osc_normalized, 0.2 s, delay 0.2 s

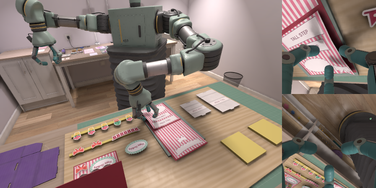R 420 -300 248, 0 0 -100, -87 50 0, 44, tips 0 -30 133, 26 15 132, -25 15 132. L 422 198 44, -26 22 -94, 71 -61 -34, 39, tips 0 28 147, 24 -14 147, -24 -13 147. Base. Camera 882 365 459, -78 -34 -53, -36 93 -6

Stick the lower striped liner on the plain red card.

[0.000, 0.000, 0.000, 0.000, 0.000, 0.000, 0.38, 0.000, 0.000, 0.000, 0.000, 0.000, 0.000, 0.000, 0.000, 0.000, 0.028, -0.019, -0.001, 0.000, 0.000, 0.000, 0.44, 0.000, 0.000, 0.000, 0.000, 0.000, 0.000, 0.000, 0.000, 0.000, 0.000, 0.000, 0.000]
